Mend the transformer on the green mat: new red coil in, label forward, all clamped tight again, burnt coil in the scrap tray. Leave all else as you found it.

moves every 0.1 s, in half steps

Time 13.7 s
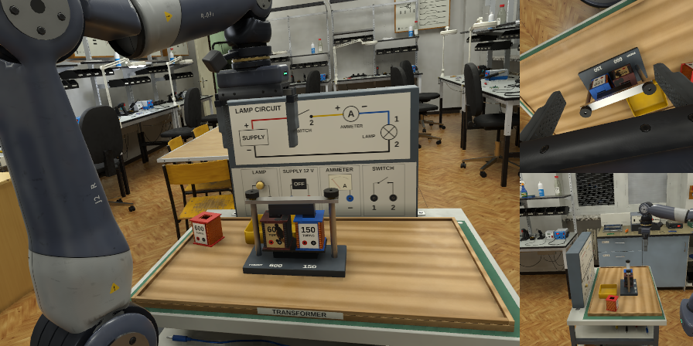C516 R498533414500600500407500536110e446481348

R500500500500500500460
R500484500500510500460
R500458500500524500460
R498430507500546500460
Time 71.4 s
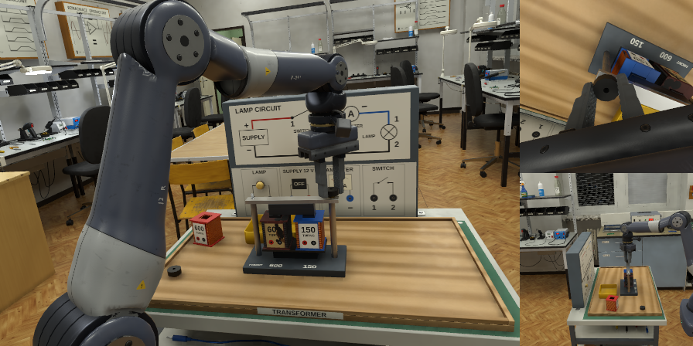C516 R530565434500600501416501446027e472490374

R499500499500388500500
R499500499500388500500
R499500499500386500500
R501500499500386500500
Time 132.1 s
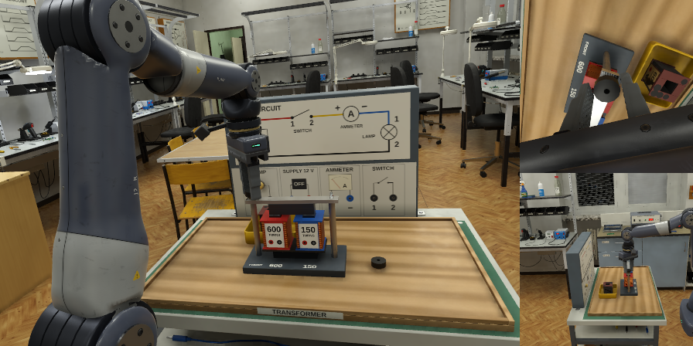C516 R490565444500600501451499587035e456485369

R501500499500388500500
R501498499500388500500
R501498499500388500500
R500500500499388499500
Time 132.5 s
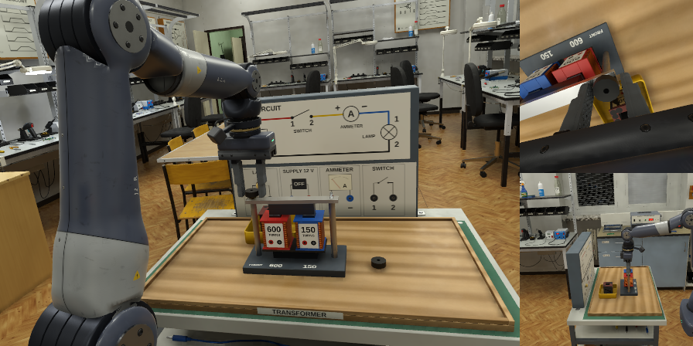C516 R490565444500600501402500522035e456485369

R499500499499388499500
R499500499500388500500
R501498499500388500500
R501498499500388500500
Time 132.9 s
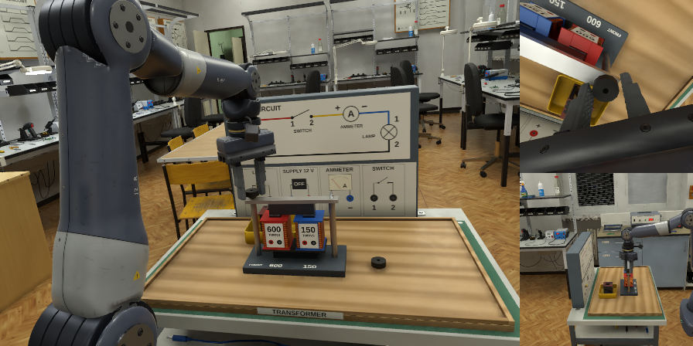C516 R490565444500600501418500442035e456485369

R500500497500388500500
R500500497500388500500
R501498499500388500500
R500498500500396500500
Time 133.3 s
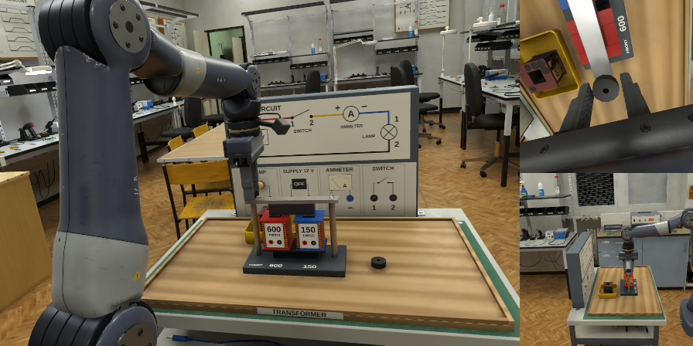C516 R490565444500600501489501401035e456485369

R500500500500434500500
R499500499500476500500
hold
hold
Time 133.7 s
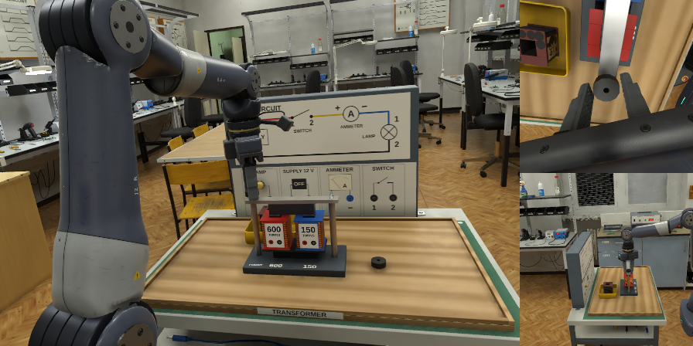C516 R490565444500600500519501402035e456485369

R501500499500506500489
R501500499500520500500
R501498499500556500500
R501498499500590500500
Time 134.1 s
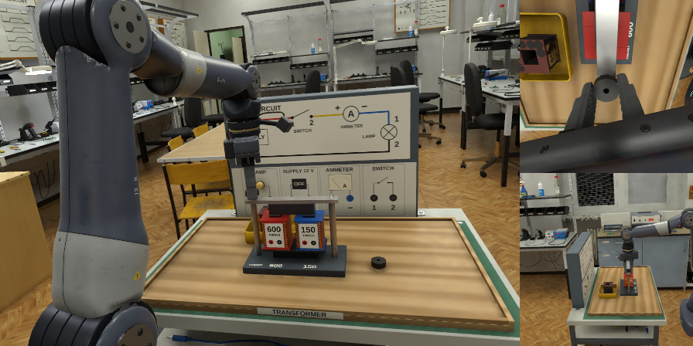C516 R490565444500600500499500400027e456485369

R501498499500608500500
R501498499500612500500
R500498497500614500500
R500498497500614500500
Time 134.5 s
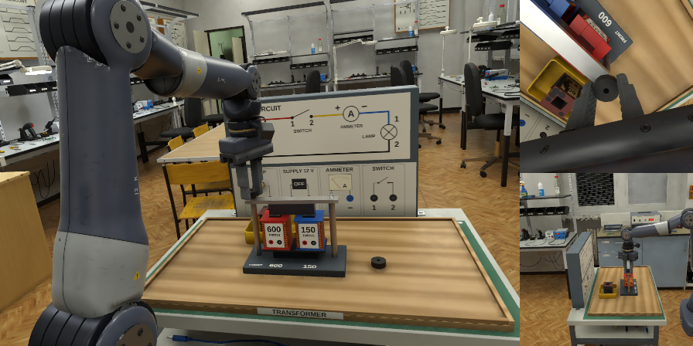C516 R490565444500600501426500433027e456485369

R500498497500612500500
R500498497500612500500
R500498497500612500500
R500498497500612500500
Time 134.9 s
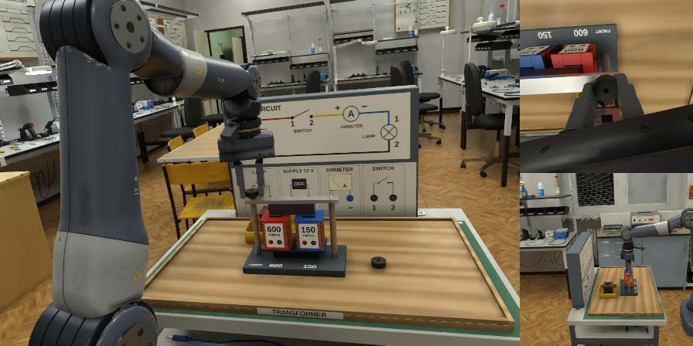C516 R490566444500600501401500511027e456485369

R500498497500612500500
R500498497500614500500
R499498499500612500500
R499498499500612500500
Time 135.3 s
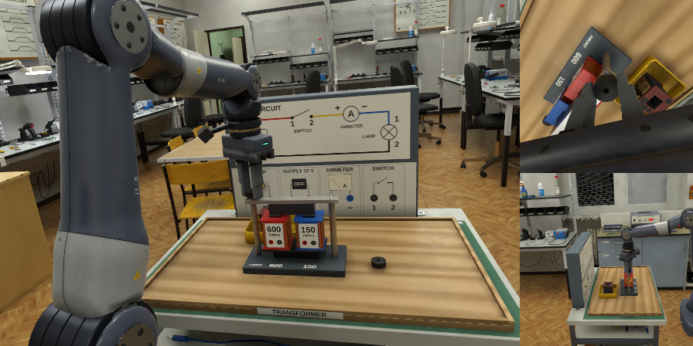C516 R490566444500600500442500581027e456485369

R499498499500612500500
R499498499500612500500
R499498499500612500500
R499498499500612500500
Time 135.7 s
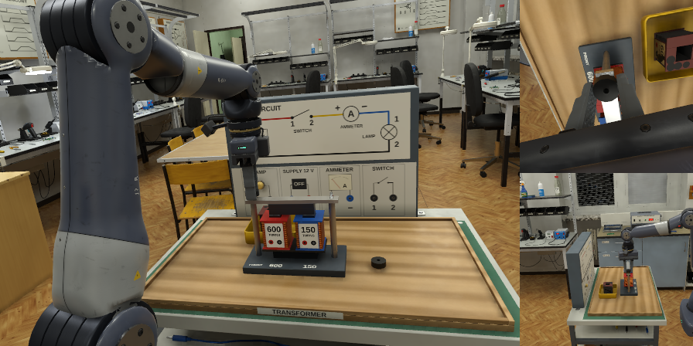C516 R490566444500600500521500598027e456485369

R499498499500614500500
R499498499500614500500
R499498499500612500500
R499498499500612500500
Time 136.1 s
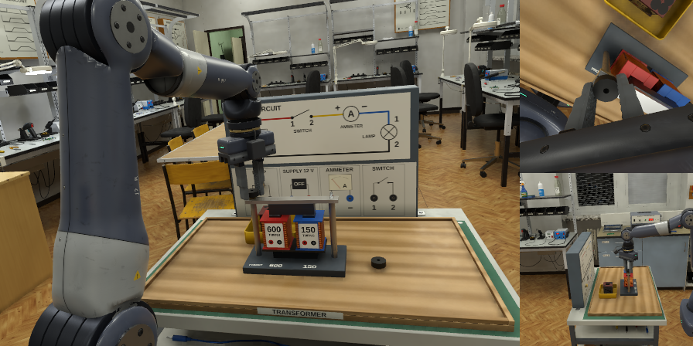C516 R490566444500600500588500548027e456485369

R499498499500612500500
R500498500500606500500
R500496500500566500500
R500496500500524500500
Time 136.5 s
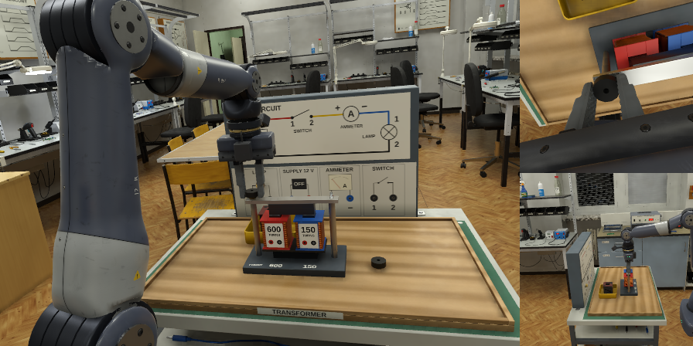C516 R490566444500600500598500481027e456485369

hold
hold
R500496500501494499509
R500496500501480499500
